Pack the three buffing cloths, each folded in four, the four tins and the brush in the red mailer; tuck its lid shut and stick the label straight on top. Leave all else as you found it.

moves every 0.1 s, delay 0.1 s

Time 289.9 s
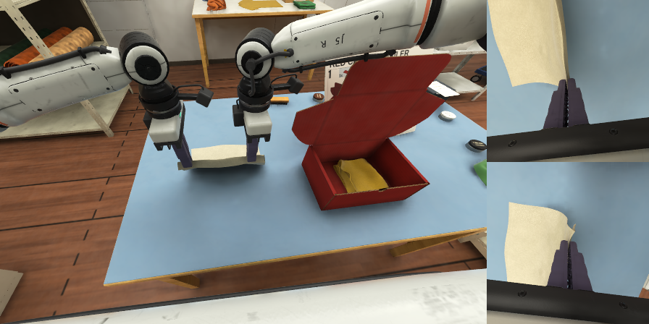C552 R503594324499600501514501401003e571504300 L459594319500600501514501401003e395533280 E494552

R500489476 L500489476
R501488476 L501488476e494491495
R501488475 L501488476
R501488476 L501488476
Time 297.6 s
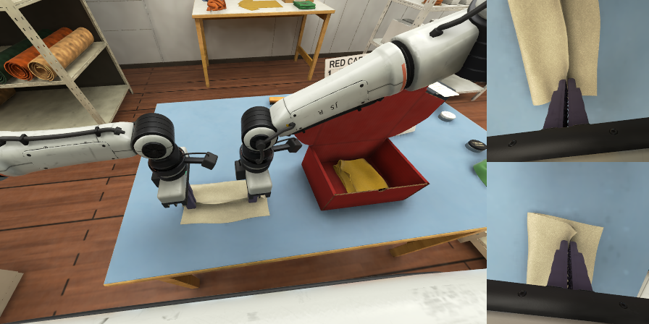C552 R504618306500600500514500401003e569512303 L461618301500600500514500401003e390543276 E494552

R500504500 L500503500
L500502500
R500502500500500500507 L500502500500500500507
hold
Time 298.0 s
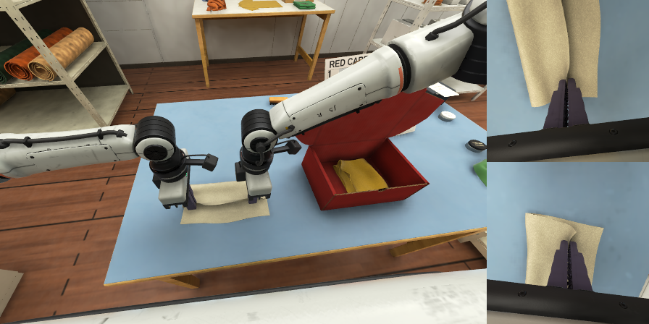C552 R504619307500600500514500401003e569513304 L461619301500600500514500401003e390544276 E494552

R500502499 L500501499
hold
R500502500500500500509 L500502500500500500508
R500502498 L500502498
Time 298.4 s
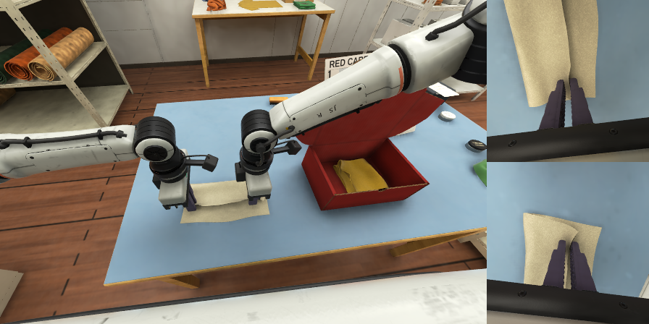C552 R504619306500600500514501401018e569513304 L461619301500600500514500401018e390544276 E494552

R501502496499500500508 L500501496499500500508
R501502495 L500501495
R501502495500500500508 L500502496500500500508
R501502494 L501502495
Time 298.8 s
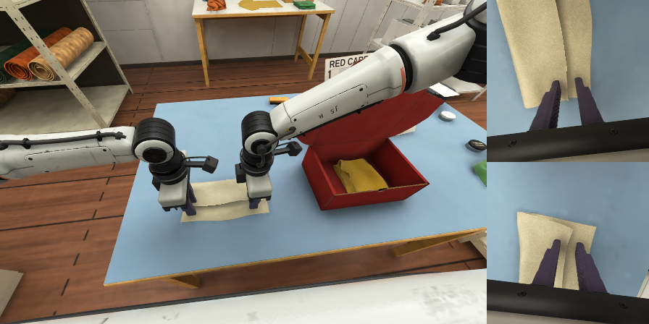C552 R505619305499600501514501401034e569512303 L461619300500600500514500401034e390544276 E494552

R501502495499500499505 L501502495499500500506
R501501494 L500501494499500500500
R501502495 L500501494
R500502495 L500502495
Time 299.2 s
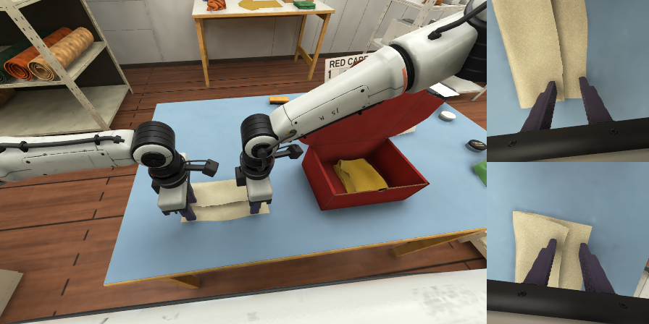C552 R505619303500600500514500401040e569512303 L461619298500600501514501401040e390544276 E494552

R500502496
L500501498
R500501498
R501498498 L500498499
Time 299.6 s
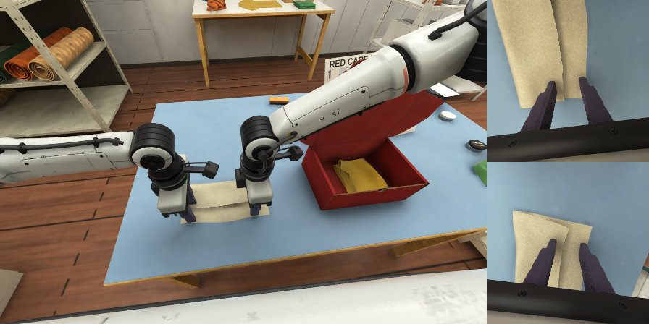C552 R505619302500600500514500401040e569512303 L461619297500600501514501401040e390544276 E494552

R500495499 L500495499
R500490500 L500490499
R500487500e503490497 L500486500
R500491500 L500490501
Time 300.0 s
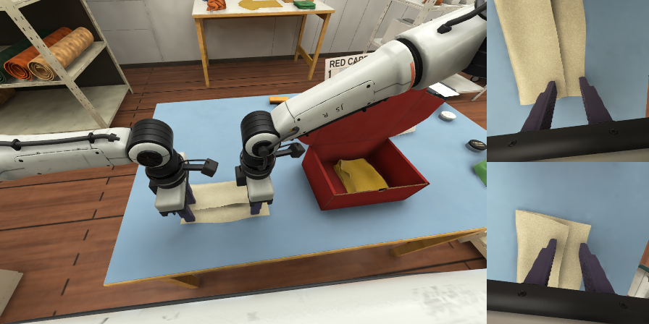C552 R505615302500600500514500401039e570510302 L461615296500600500514500401040e389542276 E494552

R500497500
hold
hold
R501498500500497500500 L500499499500497500500
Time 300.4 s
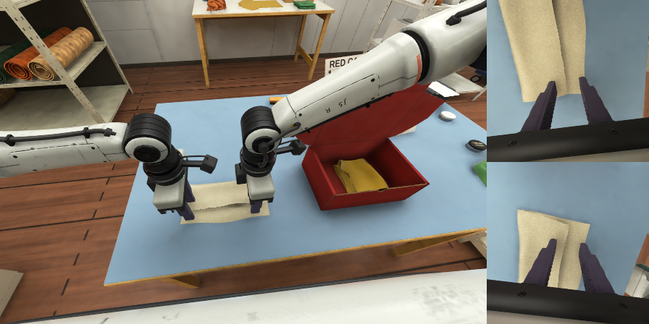C552 R505614302500600500514500401039e570509302 L461614297500600500514500401040e389542276 E494552

R501497499500493500500 L499497499500494500500
R502495498500489501500 L498495498500490500500
R503493498500486501503 L498493498500486500503
R503493498500484500500 L499493498500483500500
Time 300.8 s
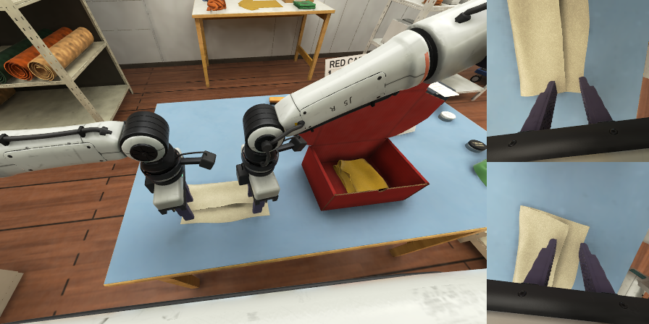C552 R506612301499600500529500404039e572508302 L461612296500600500528500404040e388542275 E494552

R503494498500482499500 L498494498500482500500
R503496498500483500500 L498496498500483500500
R503498498500484500500 L498498498500484500503
R503500498500485500500 L499500498500485500500
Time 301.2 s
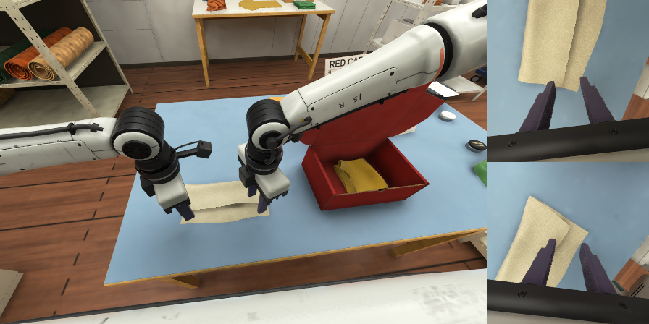C552 R507610300500600500553500415042e574508301 L460610295500600500552500415043e388542274 E494552

R503501498500485500500e502499499 L499501498500485500500e499498500
R503501498500484500500 L499501498499484500500
R503500498500483500500 L499500498499483500500
R503501499500483500500 L499501498500482500500
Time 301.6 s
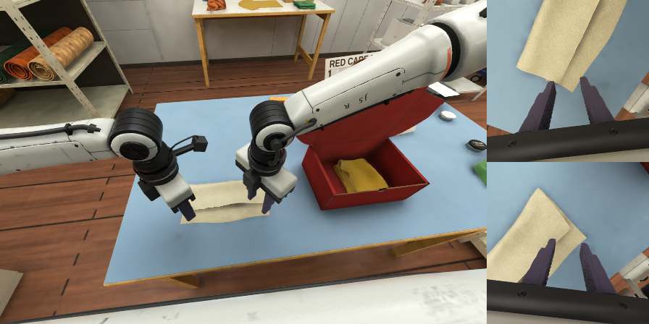C552 R509610299500600500572500430042e576508301 L460610294500600500572500430043e387541274 E494552

R502501499500482500500 L499501498500482500500
R502501498500482500500 L499501498500483499500
R503502498500482501500 L499502498500483499500
R503502498500483501500 L499502498500482500500
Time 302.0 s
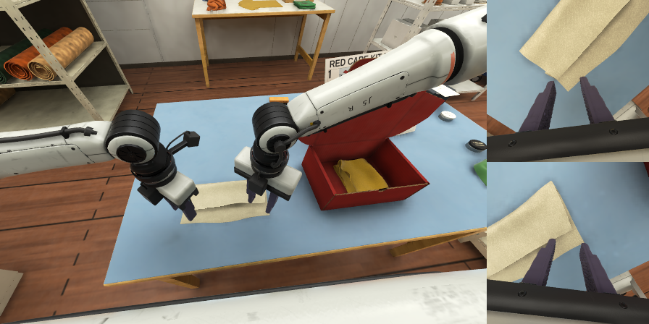C552 R510611299499600500588501453042e578510301 L459611293501600500588499452043e386542273 E494552

R503502498500483500500 L499501498500482500500
R503501498500483500500e501497499 L499501498500483500500
R503501498500483500500 L499502497499484499500
R502501499501484500500 L500502498499485499500
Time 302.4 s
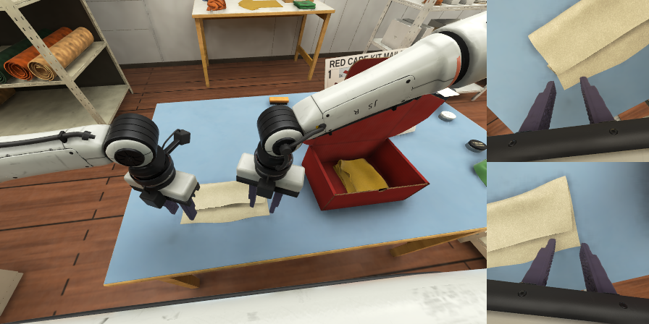C552 R511611298499600500597501477042e579510301 L459611292501600500597499477043e385544272 E494552

R502502498500485500500 L500502498500485500500
R502502498500487500500 L500501499500486500500
R502501499500488501500 L500501499500487500500
R501501499500489501500 L499501499500489500500
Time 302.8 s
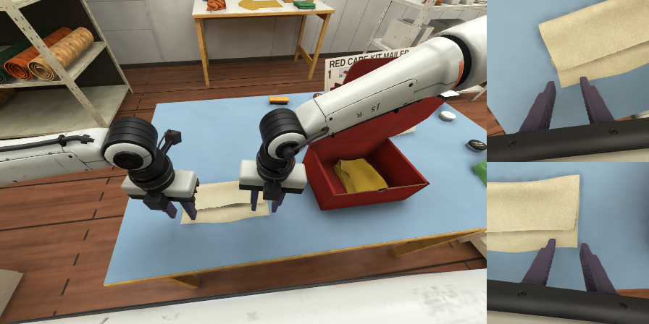C552 R512612297498600500600502498042e580511300 L459612292502600500600498498043e385545271 E494552

R501501499500490500500 L500501499500490500500
R501501499500491500500 L500501499500492499500
R501501500500493500500 L500501499500494499500
R501500500500496500500 L500501499500495500500e499497500
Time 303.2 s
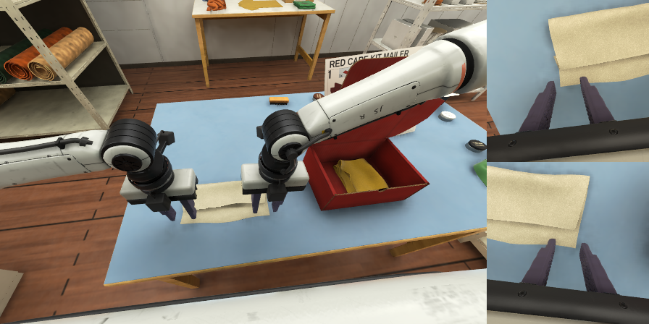C552 R512613297498600500599502512042e581511300 L459613291502600500599498511043e385546271 E494552

R501501500500498500500 L500501499
R500507499500499500500 L500507500500499500500
R500514499 L499514500
R500514500 L499514500
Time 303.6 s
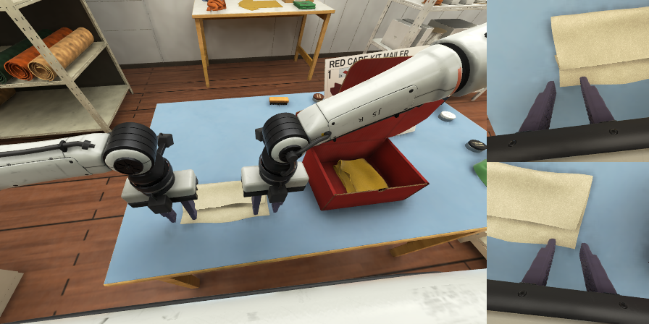C552 R512616297498600499599502514042e580513301 L458616291502600500599498514043e385546271 E494552

R500510501 L500510500
R500507500 L500507500
R500506500 L500505500
R500504500 L500504500
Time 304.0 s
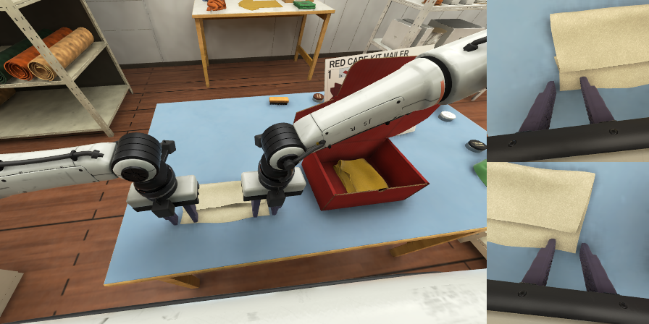C552 R513619297498600499599502514042e580516302 L458619291502600500599498514043e385548270 E494552

R500503500 L500504500
hold
hold
R500503500500500500497 L500503500500500500497
hold
